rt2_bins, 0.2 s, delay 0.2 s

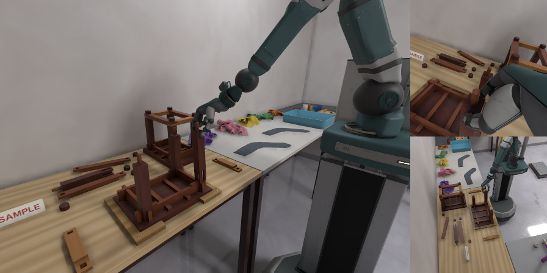R 391 -419 1051, 50 3 -87, 0 -100 -4, 16, tips 17 26 124, 15 68 125, 6 45 62. Base. Camera 834 73 1267, -66 -68 -33, -72 69 0

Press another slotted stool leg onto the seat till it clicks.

0 128 128 127 128 128 128 253 127 128 129 128 128 128 128 128 128 128 128 128
